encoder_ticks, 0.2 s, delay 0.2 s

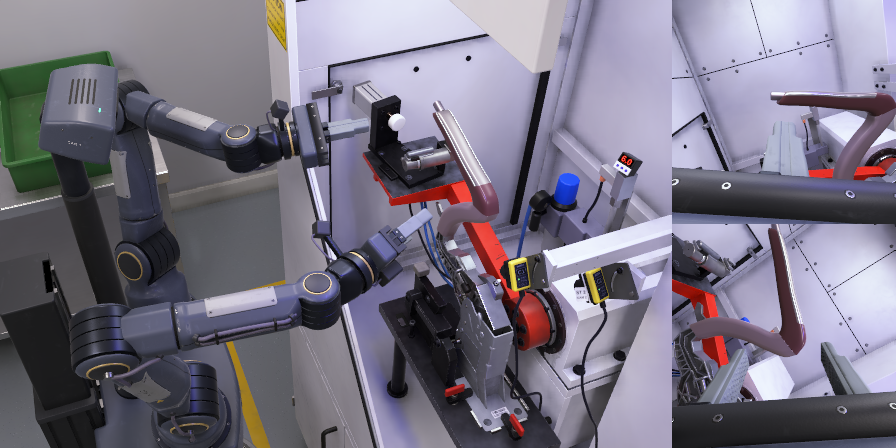R joints 11 -17 5 104 72 31 27, 477 -239 423, 91 41 1, 19 -43 88, 71. L joints -47 6 8 96 74 -45 70, 480 -8 480, 98 -19 10, -14 -93 -35, 0. Torso joints 509. Camera 34 -1039 1246, 27 69 -67, 93 -36 0
2176,1856,2107,3236,2873,2403,2355,71,1514,2119,2136,3141,2887,1541,2839,0,509

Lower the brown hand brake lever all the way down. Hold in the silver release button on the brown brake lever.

2132,1944,2148,3164,2897,2332,2228,71,1521,2241,2129,2958,2969,1457,2758,0,509
